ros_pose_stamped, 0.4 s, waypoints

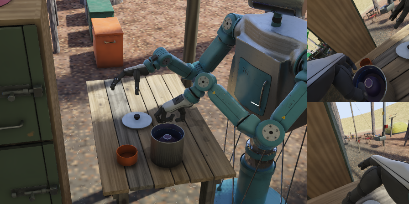R 593 -270 184, 60 51 -62, 65 -76 0, 96, tips 15 -12 123, 21 106 124, 4 106 125. L 527 16 171, 4 -12 -99, -98 19 -6, 28, tips 16 -17 107, 16 -77 108, 6 -44 74. Base. Camera 1117 1037 992, -39 -76 -53, -90 44 2
right_pose: {position: {x: 0.5926, y: -0.2700, z: 0.1843}, orientation: {x: -0.844, y: -0.310, z: -0.411, w: 0.150}}
right_gripper: {position: 0.0960}
right_thumb: {thumb_x: 0.0150, thumb_y: -0.0120, thumb_z: 0.1231}
right_index: {index_x: 0.0212, index_y: 0.1057, index_z: 0.1242}
right_middle: {middle_x: 0.0041, middle_y: 0.1063, middle_z: 0.1253}
left_pose: {position: {x: 0.5268, y: 0.0159, z: 0.1707}, orientation: {x: 0.636, y: -0.769, z: 0.059, w: 0.024}}
left_gripper: {position: 0.0281}
left_thumb: {thumb_x: 0.0156, thumb_y: -0.0171, thumb_z: 0.1069}
left_index: {index_x: 0.0163, index_y: -0.0765, index_z: 0.1078}
left_middle: {middle_x: 0.0062, middle_y: -0.0439, middle_z: 0.0739}
base: {forward: 0.0000, left: 0.0000, turn_left: 0.000}

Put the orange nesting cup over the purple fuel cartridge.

right_pose: {position: {x: 0.6363, y: -0.1577, z: 0.1228}, orientation: {x: -0.776, y: -0.445, z: -0.387, w: 0.223}}
right_index: {index_x: 0.0212, index_y: 0.1056, index_z: 0.1243}
left_pose: {position: {x: 0.5075, y: 0.0160, z: 0.2130}, orientation: {x: 0.632, y: -0.722, z: 0.260, w: 0.103}}
left_gripper: {position: 0.0283}
left_thumb: {thumb_x: 0.0155, thumb_y: -0.0174, thumb_z: 0.1074}
left_index: {index_x: 0.0164, index_y: -0.0762, index_z: 0.1077}
left_middle: {middle_x: 0.0063, middle_y: -0.0439, middle_z: 0.0734}
